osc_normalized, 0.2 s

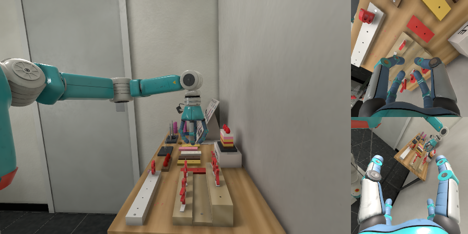R 447 -91 313, -22 88 -43, 98 19 -11, 126, tips 0 -73 123, 72 0 123, 0 72 123, -72 0 123. L 427 567 159, 0 -1 -100, -5 100 -1, 32, tips 0 22 123, 23 0 123, 0 -23 123, -22 0 123. Camera 543 -60 340, -27 95 -14, 96 27 -5

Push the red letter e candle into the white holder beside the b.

[0.002, 0.000, -0.001, 0.000, 0.000, 0.000, -1.00, 0.000, 0.000, 0.000, 0.000, 0.000, 0.000, 0.000, 0.000, 0.000, 0.000, 0.000, 0.000, 0.152, 0.022, -0.001, -0.006, 0.007, 0.593, 0.49, 0.000, 0.000, 0.000, 0.000, 0.000, 0.000, 0.000, 0.000, 0.000, 0.000, 0.000, 0.000]
